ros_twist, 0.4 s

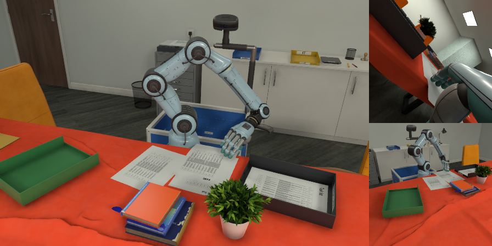R 332 267 -15, 36 -38 -85, 88 -15 44, 114, tips 17 -13 147, 26 126 147, 4 124 149, -15 125 145, -34 123 122. Camera 1535 404 730, -86 -27 -44, -30 95 1

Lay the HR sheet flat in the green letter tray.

twist: {linear: {x: 0.001, y: -0.004, z: 0.031}, angular: {x: 0.00, y: 0.00, z: 0.00}}
gripper: {position: 0.114}
thumb: {thumb_x: 0.000, thumb_y: 0.000, thumb_z: 0.000}
index: {index_x: -0.003, index_y: 0.004, index_z: -0.001}
middle: {middle_x: 0.000, middle_y: 0.000, middle_z: 0.000}
ring: {ring_x: 0.000, ring_y: 0.000, ring_z: 0.000}
little: {little_x: 0.000, little_y: 0.000, little_z: 0.000}
